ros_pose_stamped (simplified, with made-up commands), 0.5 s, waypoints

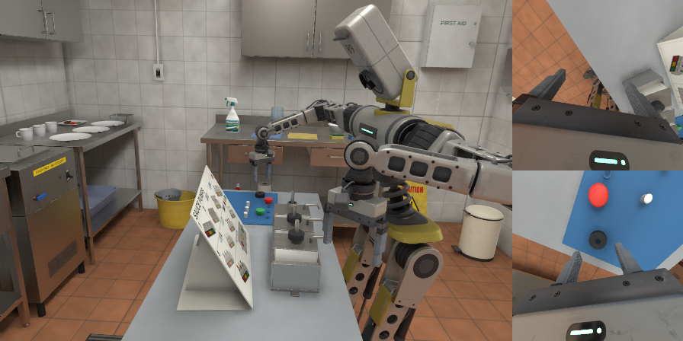R 339 -533 101, 0 1 -100, 89 46 0, 62. L 310 380 233, 1 0 -100, 55 -84 0, 110. Base. Camera 629 1033 607, -16 -94 -29, -99 16 2
right_pose: {position: {x: 0.3386, y: -0.5326, z: 0.1006}, orientation: {x: -0.519, y: -0.855, z: -0.002, w: 0.002}}
right_gripper: {position: 0.0618}
left_pose: {position: {x: 0.3097, y: 0.3798, z: 0.2329}, orientation: {x: 0.958, y: 0.286, z: 0.003, w: 0.001}}
left_gripper: {position: 0.1100}
base: {forward: 0.0000, left: 0.0000, turn_left: 0.000}

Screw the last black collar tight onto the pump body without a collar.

right_pose: {position: {x: 0.3387, y: -0.5394, z: 0.0984}, orientation: {x: -0.498, y: -0.867, z: -0.002, w: -0.001}}
left_pose: {position: {x: 0.3095, y: 0.3798, z: 0.2330}, orientation: {x: 0.958, y: 0.286, z: 0.003, w: 0.001}}
base: {forward: -0.0001, left: 0.0000, turn_left: 0.000}
